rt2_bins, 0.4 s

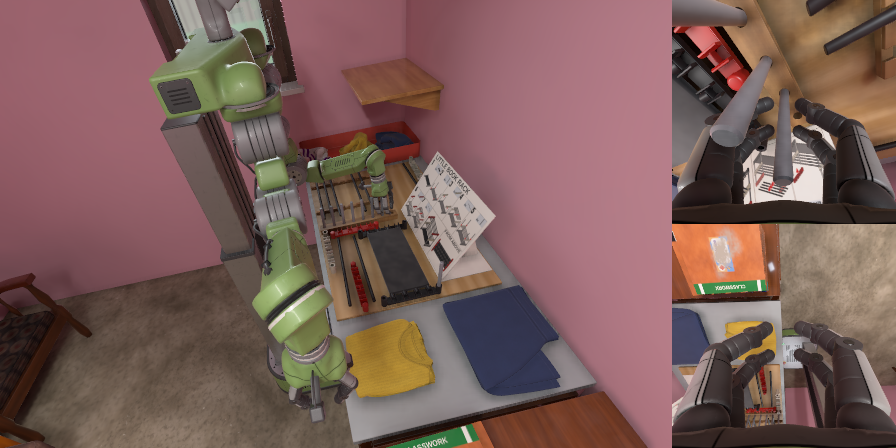R 127 -689 387, 0 0 -100, -100 0 0, 23, tips 18 -20 147, 18 19 147, -18 19 147, -18 -20 146. L 457 115 72, 15 -9 -98, 49 87 -1, 22, tips 18 19 146, 18 -19 147, -18 -19 147, -18 19 147. Base. Camera 182 -925 952, 4 75 -66, 98 -16 -13

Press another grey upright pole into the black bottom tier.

0 128 128 128 128 128 128 208 128 128 128 128 128 128 128 128 128 128 128 128 128 128 124 128 128 128 210 128 128 128 128 128 128 128 128 128 128 128 128 128 128 128
